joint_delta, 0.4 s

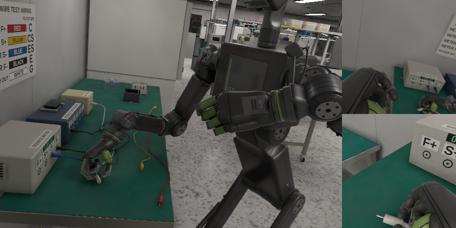R joints 16 12 -14 95 24 -62 35, 540 -119 9, 7 50 -86, 98 -18 -2, 0, tips 18 35 106, 19 57 108, 7 44 66, -10 40 59, -21 39 54. L joints 25 70 -8 119 -71 54 -144, 420 204 334, -11 -81 -58, -98 19 -8, 14, tips 17 -27 107, 18 -67 108, 6 -44 74, -10 -40 66, -21 -39 60. Torso joints 441. Base. Camera 831 623 512, -56 -77 -31, -83 55 13

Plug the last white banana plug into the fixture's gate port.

R460509556585462438649499t500504498i501496498m500501497r499502498l500502498 L500500500500500500500501t500500500i500500500m500500500r500500500l500500500 B500500500
